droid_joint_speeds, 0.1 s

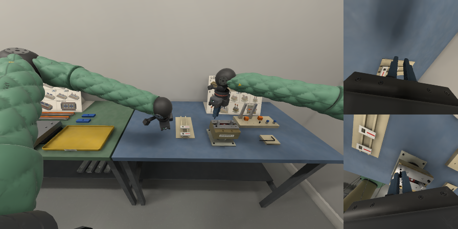R joints 94 40 -89 110 -87 93 -159, 722 -101 163, 1 -1 -100, 76 -65 1, 8. L joints 112 48 -117 137 62 -78 -153, 628 175 114, 49 11 -87, 79 38 49, 15. Torso joints 620. Base. Camera 149 22 545, 79 19 -58, 23 -97 0

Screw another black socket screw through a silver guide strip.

[0.00, 0.00, 0.00, 0.00, 0.00, 0.00, 0.00, 1.00, 0.00, 0.00, 0.00, 0.00, 0.00, 0.00, 0.00, 0.86, 0.000, 0.000, 0.000, 0.00]
